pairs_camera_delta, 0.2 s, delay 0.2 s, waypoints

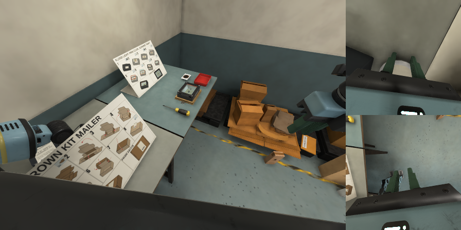R 346 39 350, 1 54 84, 99 10 -8, 24. L -441 202 639, -6 66 75, 89 37 -26, 38. Base. Head 8 47. Camera 1419, 0 -68 -73

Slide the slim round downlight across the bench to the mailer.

R: position x=-1 y=+0 z=+0 rotation rx=-0.2 ry=+0.3 rz=-0.2 | L: position x=-1 y=+0 z=+0 | base forward=-17 left=+6 turn_left=+0.0 | head pan=+0.5 tilt=+0.3
